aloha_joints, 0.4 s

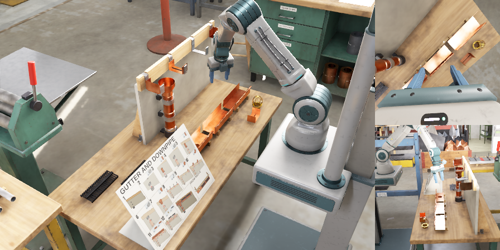R joints -5 42 -40 105 39 37 -16, 544 -237 279, 12 -12 -99, -65 -76 1, 64. Torso joints 601. Base. Camera -133 1072 1211, 43 -64 -64, -85 -53 -4
[-0.087, 0.729, -0.702, 1.832, 0.679, 0.648, -0.274, 0.59, 0.601, 0.000, 0.000, 0.000]

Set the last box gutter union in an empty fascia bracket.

[0.006, 0.802, -0.652, 2.002, 0.893, 0.368, -0.172, 0.59, 0.601, 0.000, 0.000, 0.000]
